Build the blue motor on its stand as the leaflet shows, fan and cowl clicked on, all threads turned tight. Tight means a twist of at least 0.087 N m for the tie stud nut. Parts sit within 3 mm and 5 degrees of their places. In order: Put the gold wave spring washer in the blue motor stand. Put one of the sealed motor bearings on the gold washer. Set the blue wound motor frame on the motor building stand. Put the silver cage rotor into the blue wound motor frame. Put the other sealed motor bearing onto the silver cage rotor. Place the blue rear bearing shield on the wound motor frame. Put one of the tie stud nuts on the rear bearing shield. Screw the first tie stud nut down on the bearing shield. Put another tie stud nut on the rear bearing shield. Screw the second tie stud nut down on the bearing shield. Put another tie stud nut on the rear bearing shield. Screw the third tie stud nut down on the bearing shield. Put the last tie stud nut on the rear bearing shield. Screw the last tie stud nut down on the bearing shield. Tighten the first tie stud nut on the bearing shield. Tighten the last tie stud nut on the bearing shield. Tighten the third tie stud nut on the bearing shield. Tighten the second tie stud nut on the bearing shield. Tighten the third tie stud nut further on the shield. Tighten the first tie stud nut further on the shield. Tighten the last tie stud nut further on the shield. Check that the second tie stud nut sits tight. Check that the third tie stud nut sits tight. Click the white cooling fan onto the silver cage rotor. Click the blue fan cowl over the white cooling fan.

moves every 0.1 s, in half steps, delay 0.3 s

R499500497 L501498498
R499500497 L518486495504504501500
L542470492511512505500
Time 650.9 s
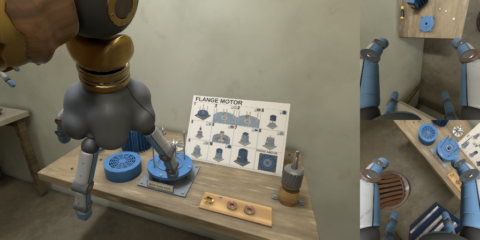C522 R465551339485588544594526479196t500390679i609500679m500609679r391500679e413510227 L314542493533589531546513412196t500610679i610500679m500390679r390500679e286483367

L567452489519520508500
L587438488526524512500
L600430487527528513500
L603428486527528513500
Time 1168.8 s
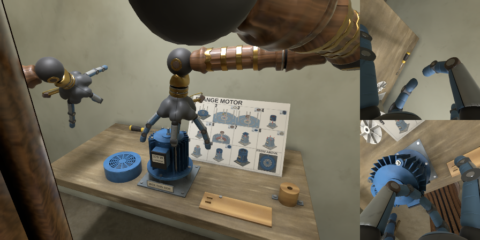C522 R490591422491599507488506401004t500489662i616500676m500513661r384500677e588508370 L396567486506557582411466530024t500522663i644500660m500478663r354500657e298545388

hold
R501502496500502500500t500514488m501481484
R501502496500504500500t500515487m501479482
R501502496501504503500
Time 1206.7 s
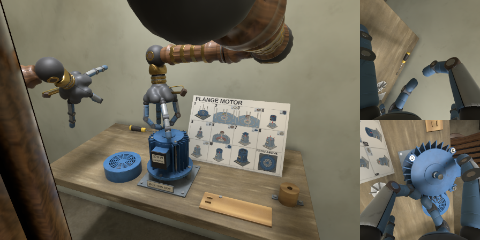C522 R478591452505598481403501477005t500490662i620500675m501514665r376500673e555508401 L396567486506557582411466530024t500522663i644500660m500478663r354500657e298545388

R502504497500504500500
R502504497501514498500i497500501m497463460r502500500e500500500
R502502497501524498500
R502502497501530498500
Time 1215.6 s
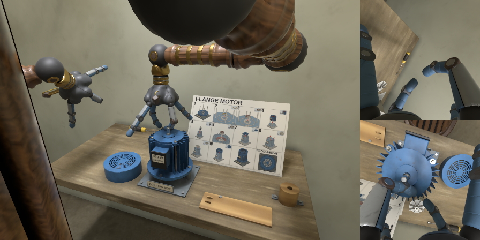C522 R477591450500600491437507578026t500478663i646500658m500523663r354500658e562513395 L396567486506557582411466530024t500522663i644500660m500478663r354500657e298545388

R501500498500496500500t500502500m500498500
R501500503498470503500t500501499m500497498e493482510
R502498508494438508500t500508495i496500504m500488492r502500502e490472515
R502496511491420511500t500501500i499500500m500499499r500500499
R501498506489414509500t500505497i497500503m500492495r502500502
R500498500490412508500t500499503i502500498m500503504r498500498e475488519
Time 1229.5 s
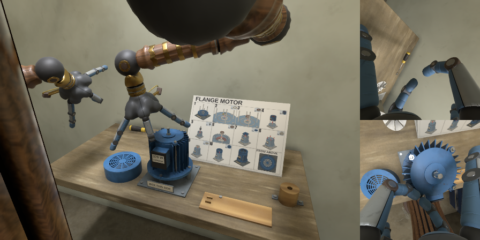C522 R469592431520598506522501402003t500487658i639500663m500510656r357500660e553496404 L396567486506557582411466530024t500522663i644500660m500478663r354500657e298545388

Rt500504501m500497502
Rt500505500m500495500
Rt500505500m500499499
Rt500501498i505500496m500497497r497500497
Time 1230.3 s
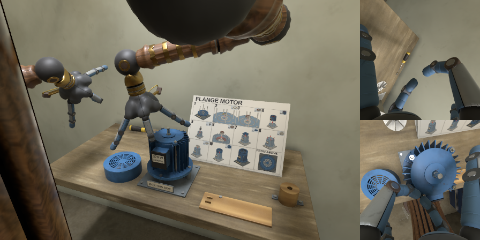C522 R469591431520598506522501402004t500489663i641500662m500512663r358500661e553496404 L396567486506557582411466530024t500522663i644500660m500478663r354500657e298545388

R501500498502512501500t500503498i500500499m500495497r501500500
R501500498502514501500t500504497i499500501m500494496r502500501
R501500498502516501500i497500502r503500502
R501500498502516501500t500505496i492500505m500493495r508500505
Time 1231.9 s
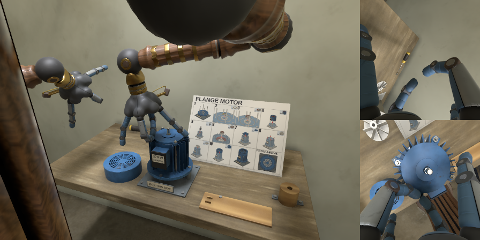C522 R469591431518598501488503401004t500488662i624500674m500511662r383500676e554501403 L396567486506557582411466530024t500522663i644500660m500478663r354500657e298545388

R501500498502506501500t500511492m500484488e500498500
R501500498502508501500t500511491i507500496m500484487e500498500
R502500497500508500500m500483487r501500500
R502500497500508500500
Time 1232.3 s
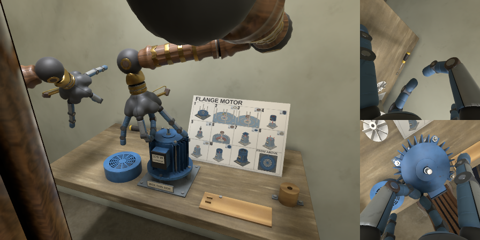C522 R469591431518598501486504401004t500488662i623500675m500511663r383500677e555501403 L396567486506557582411466530024t500522663i644500660m500478663r354500657e298545388

R502502497502508501500i503500498
R502502497501508503500
R502502497501508503500
R501502498500508500500
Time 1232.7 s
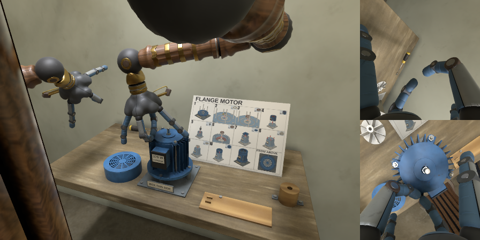C522 R469591431518598500480504402003t500489662i628500672m500512663r384500677e555501403 L396567486506557582411466530024t500522663i644500660m500478663r354500657e298545388

R501502498500508500500
R502502497502508501500
R502502497502508501500
R502502497502508501500
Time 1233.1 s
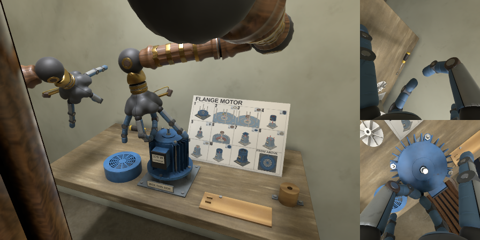C522 R469591431517599499474504403003t500489662i627500672m500512663r384500677e555502403 L396567486506557582411466530024t500522663i644500660m500478663r354500657e298545388

R502502497502508501500
R502502497501508503500
R501502498501508503500
R501502498502508501500
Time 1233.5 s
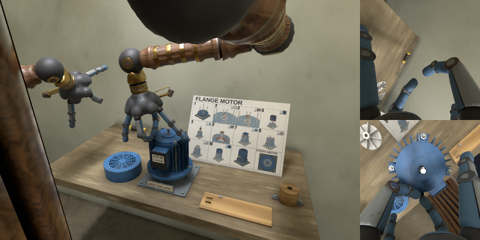C522 R469591431516599499468505405003t500489662i627500672m500512663r384500677e556503402 L396567486506557582411466530024t500522663i644500660m500478663r354500657e298545388

R502502497500508500500
R502502497500506500500
hold
hold
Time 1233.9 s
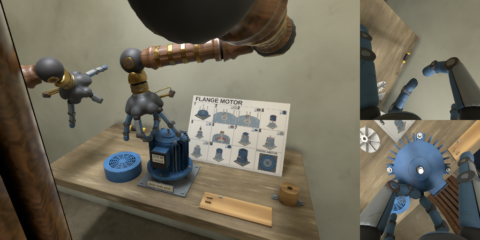C522 R469591431515599499463505407003t500489662i627500672m500512663r384500677e556504401 L396567486506557582411466530024t500522663i644500660m500478663r354500657e298545388

R502502497502502501500t500513489m500481485
R502502497502506501500t500515486m500478481
R502502497502506501500t500516486m500477481
R502502497500506500500
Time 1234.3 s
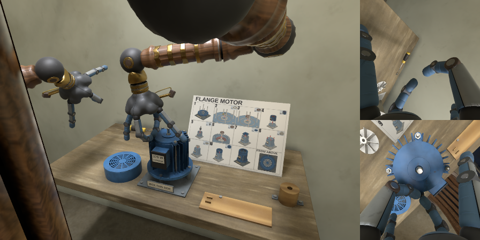C522 R469591431515599499460505408003t500489662i627500672m500512663r384500677e556504401 L396567486506557582411466530024t500522663i644500660m500478663r354500657e298545388

R502502497499508502500
R502502497501508503500
R502502497502506501500
R502504497502506501500
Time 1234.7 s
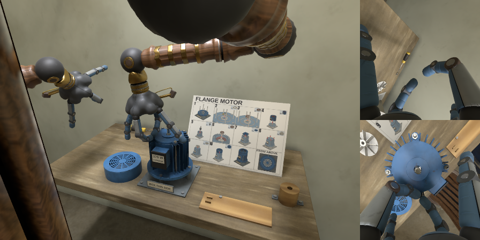C522 R469591431515599498456505410003t500489663i627500672m500512663r384500677e557504401 L396567486506557582411466530024t500522663i644500660m500478663r354500657e298545388

R502504497502508501500
R502504497502508501500e500500500
R502504497502506501500
R502504497502506501500
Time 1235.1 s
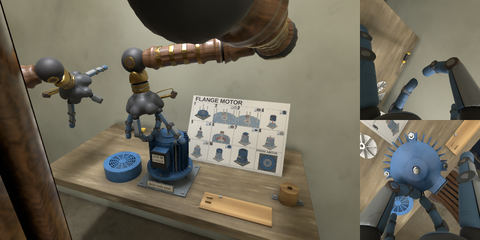C522 R469591431513599498451505413003t500489663i627500672m500512663r384500677e557505400 L396567486506557582411466530024t500522663i644500660m500478663r354500657e298545388

R502504497500508500500
R502504497500508500500
R502504497502506501500
R502504497501506503500
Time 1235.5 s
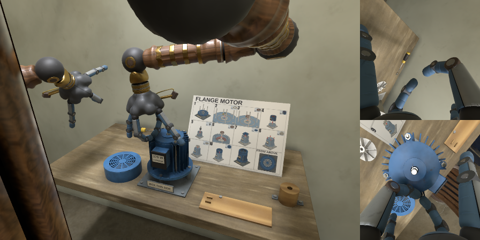C522 R469591431513599499447506416003t500489663i627500672m500512663r384500677e558505400 L396567486506557582411466530024t500522663i644500660m500478663r354500657e298545388

R502504497501508503500
R502504497502508501500
hold
hold
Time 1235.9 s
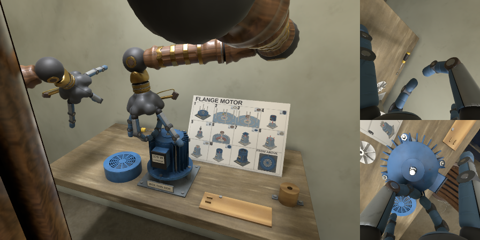C522 R469591431512599498442505419003t500489663i627500672m500512663r384500677e558506400 L396567486506557582411466530024t500522663i644500660m500478663r354500657e298545388

R502504497502502501500t500518482m500474476
R502504497502506501500t500522478m500469469
R502504497502506501500t500523477m500468468
R502504497502506501500m500467468
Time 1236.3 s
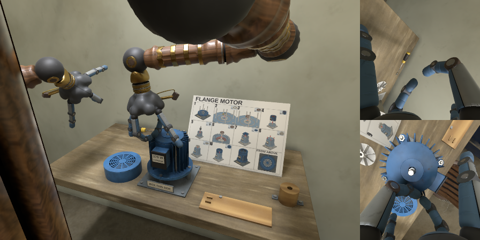C522 R469591431512599498440506420003t500489663i627500672m500512663r384500677e558506400 L396567486506557582411466530024t500522663i644500660m500478663r354500657e298545388

R502504497502506501500m500467467
R502504497500506500500
R502504497500508500500
R502504497502508501500
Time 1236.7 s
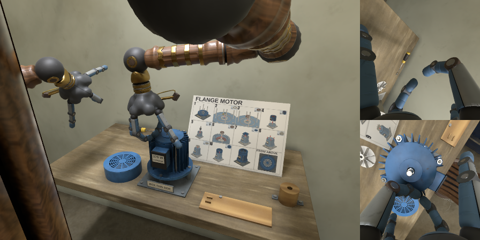C522 R469591431511599499436506423003t500489663i627500672m500512663r384500677e559507399 L396567486506557582411466530024t500522663i644500660m500478663r354500657e298545388

R502504497502506501500
R502504497502506501500
R502504497502506501500
R502504497502506501500
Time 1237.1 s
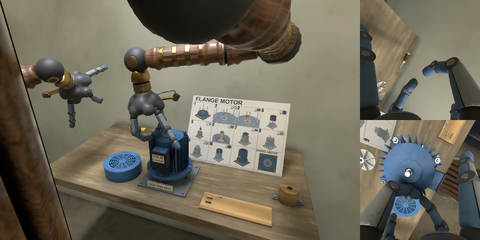C522 R469591431510599498432506427003t500489663i627500672m500512663r384500677e559508399 L396567486506557582411466530024t500522663i644500660m500478663r354500657e298545388

R502504497502506501500
R502506497502506501500
R502506497502508501500
R502506497502508501500
